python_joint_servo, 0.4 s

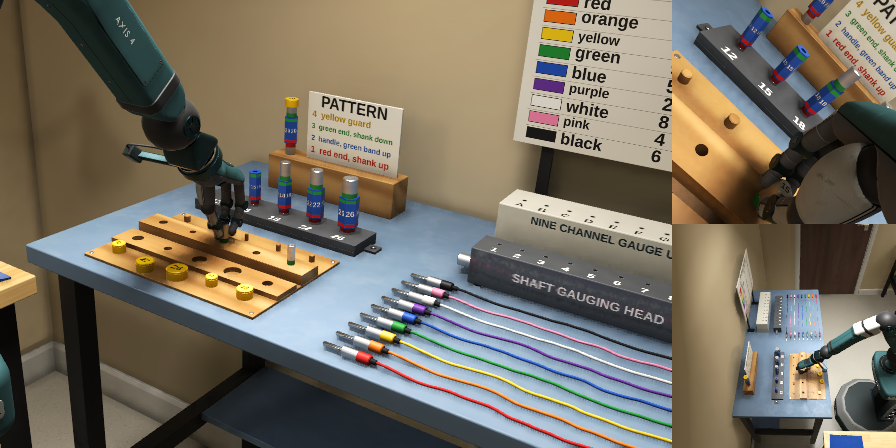R joints -2 22 119 -2 -1, 599 37 41, 6 -1 -100, 100 6 6, 5, tips 15 37 124, 25 57 126, 7 58 125. Torso joints 567. Base. Camera -227 -685 505, 79 49 -38, 55 -84 5
arm.servo_j([-0.042, 0.390, 2.078, -0.036, -0.017])
arm.gripper.move(0.005)
arm.move_thumb(0.015, 0.037, 0.124)
arm.move_index(0.025, 0.057, 0.126)
arm.move_middle(0.007, 0.058, 0.125)
torso.move(0.567)
base.move(0.000, 0.000, 0.000)

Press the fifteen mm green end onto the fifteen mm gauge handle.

arm.servo_j([-0.061, 0.378, 1.948, 0.108, -0.019])
arm.gripper.move(0.000)
arm.move_thumb(0.016, 0.051, 0.119)
arm.move_index(0.023, 0.048, 0.123)
arm.move_middle(0.006, 0.051, 0.122)
